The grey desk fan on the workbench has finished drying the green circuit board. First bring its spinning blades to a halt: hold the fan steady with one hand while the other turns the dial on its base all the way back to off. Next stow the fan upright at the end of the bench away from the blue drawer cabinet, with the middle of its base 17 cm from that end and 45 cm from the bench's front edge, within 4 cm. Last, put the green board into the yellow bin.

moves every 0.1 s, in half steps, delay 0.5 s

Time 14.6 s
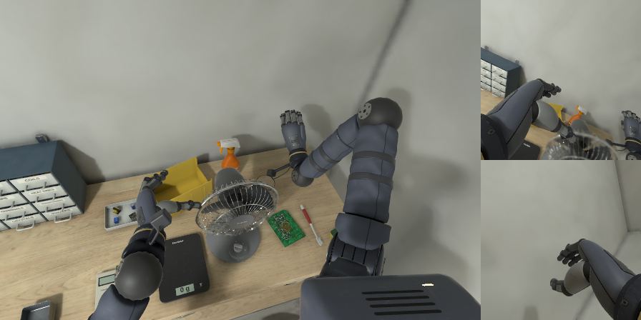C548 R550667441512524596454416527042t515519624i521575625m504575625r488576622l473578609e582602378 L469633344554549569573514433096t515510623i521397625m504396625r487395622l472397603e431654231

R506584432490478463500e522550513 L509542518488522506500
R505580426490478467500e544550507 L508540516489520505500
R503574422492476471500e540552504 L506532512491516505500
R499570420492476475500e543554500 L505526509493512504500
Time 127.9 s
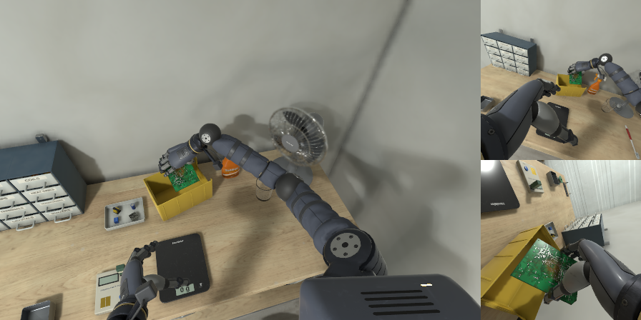C548 R446700418474588541416501445096t516490624i521602626m504602626r487602621l472598606e544676378 L464655310551567554572500431096t515512623i521394624m503394626r488393621l472397603e428654197

hold
hold
hold
hold
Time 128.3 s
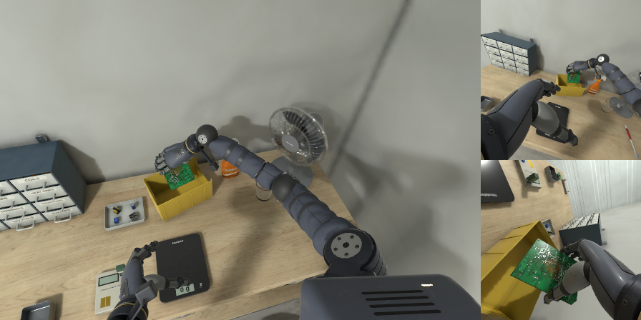C548 R444700419472586542416500445096t515490624i521601626m504602626r487602621l472598606e542676377 L464655310551567554572500431096t515512623i521394624m503394626r488393621l472397603e428654197

hold
hold
hold
Rt500506502
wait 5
R500500500
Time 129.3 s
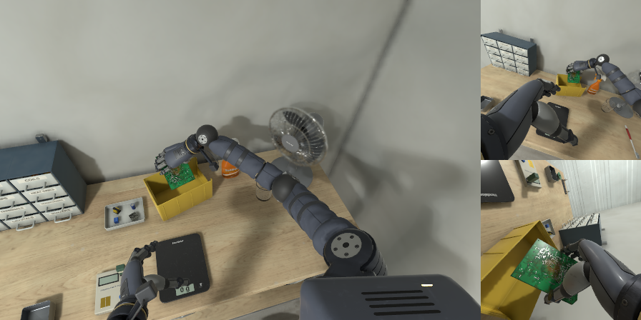C548 R444700419472586542416500445096t515490624i521601626m504602626r487602621l472598606e542676377 L464655310551567554572500431096t515512623i521394624m503394626r488393621l472397603e428654197

R500506500
R500516500
R500532500
R500546500
R502558499
R501564497
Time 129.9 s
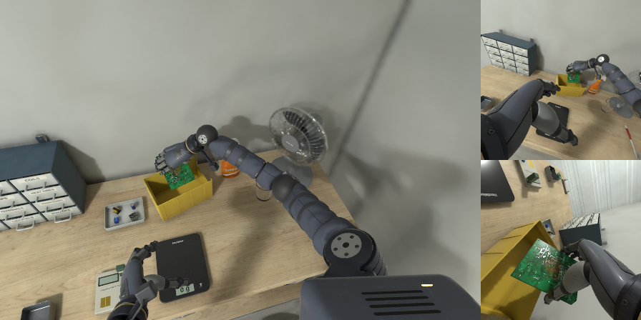C548 R444701419472586542416500445096t516490624i521601626m504602626r487602621l472598606e542676377 L464655310551567554572500431096t515512623i521394624m503394626r488393621l472397603e428654197

R499566498
R500568500
R500566500
R502562499
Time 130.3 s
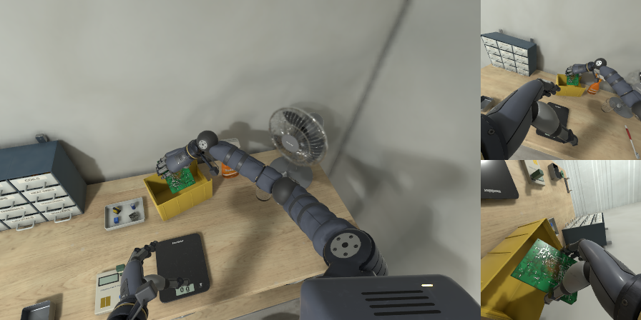C548 R444710419473586542416500445096t516490624i521601626m504602626r487602621l472598606e543680376 L464655310551567554572500431096t515512623i521394624m503394626r488393621l472397603e428654197

R502550499
R500536500
R500526500
R500520500
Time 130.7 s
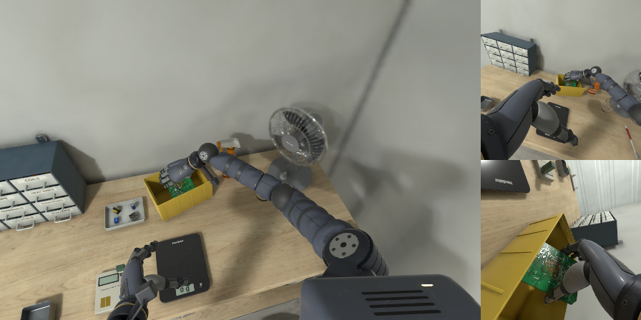C548 R444724419472586542416500445096t516490624i521601626m504602626r487602621l472598606e543683373 L464655310551567554572500431096t515512623i521394624m503394626r488393621l472397603e428654197

R499516498
R500508500
R502504499
hold
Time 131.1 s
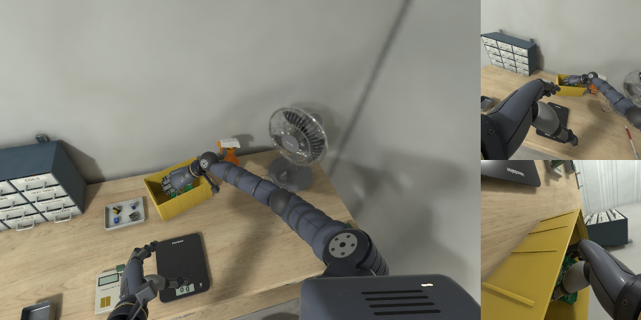C548 R444734419472586542416500445096t516490624i521601626m504602626r487602621l472598606e541686371 L464655310551567554572500431096t515512623i521394624m503394626r488393621l472397603e428654197

hold
R500498500
hold
hold
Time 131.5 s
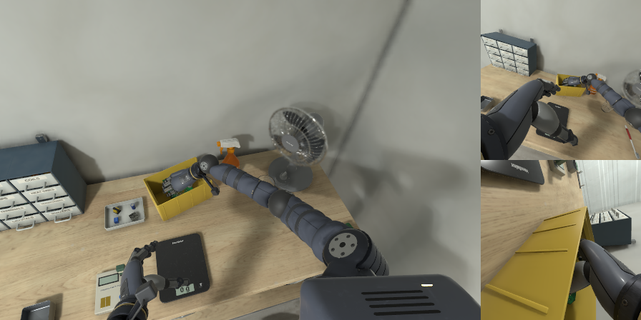C548 R444737419472586542416500445096t516490624i521602626m504602626r487601621l472598606e540687370 L464655310551567554572500431096t515512623i521394624m503394626r488393621l472397603e428654197

hold
Rt500504501
Rt500501500m500499500
Rt500499500i500501500m500501500r500501500l500501500
Rt500498499i500502499m500503500r500503500l500502499
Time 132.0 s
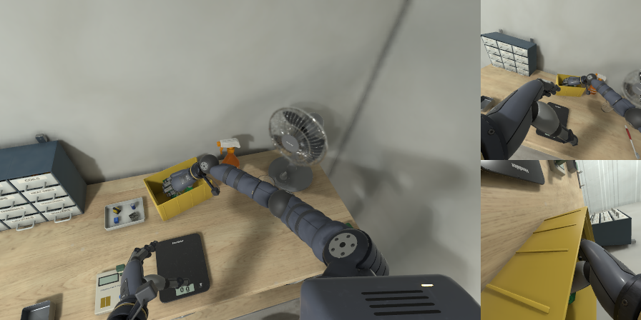C548 R444737419472586542416500445096t516490624i521602626m504602626r487601621l472598606e540687370 L464655310551567554572500431096t515512623i521394624m503394626r488393621l472397603e428654197

hold
Rr500505500l500504498
Ri500502500m500501500l500505497
Ri500502500l500505497
Rm500501500
Rr501500500
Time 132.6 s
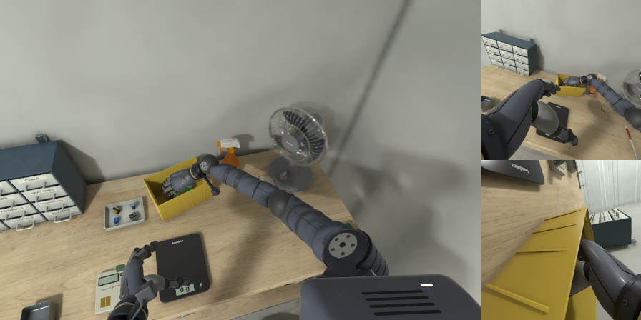C548 R444737419472586542416500445096t516488623i521603625m504605626r487603622l472598606e540687370 L464655310551567554572500431096t515512623i521394624m503394626r488393621l472397603e428654197

Ri500501500l499504498
Rt499500500
hold
hold
